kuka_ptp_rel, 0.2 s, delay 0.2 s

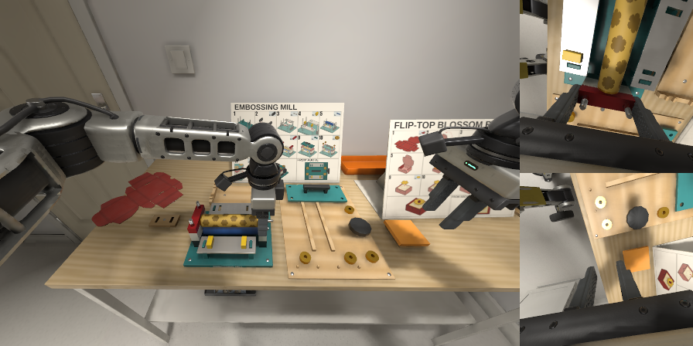R joints 110 80 -92 123 -77 103 -45, 332 -329 192, 0 0 -100, 100 -1 0, 31. L joints 96 13 -100 95 95 -81 170, 410 -7 85, 0 0 -100, 100 -1 0, 75. Torso joints 359. Base. Head 0 37. Camera 127 0 441, 80 0 -61, 0 -100 0

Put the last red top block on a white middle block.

L: GRIP(86.9)
